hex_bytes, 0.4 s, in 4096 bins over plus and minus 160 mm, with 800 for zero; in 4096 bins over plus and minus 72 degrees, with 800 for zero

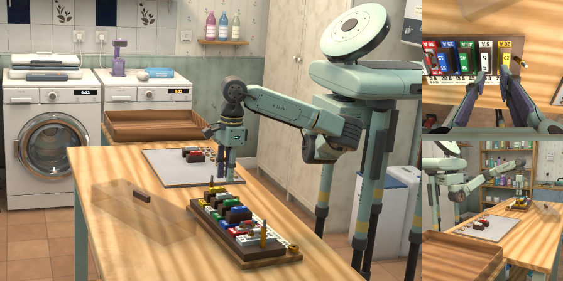R 80 561 1563, 0 100 -1, -39 1 92, 27. Base. Camera 708, 2 28 96, 100 -6 0

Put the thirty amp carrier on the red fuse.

700CAE8127FB7FC815C60800800800
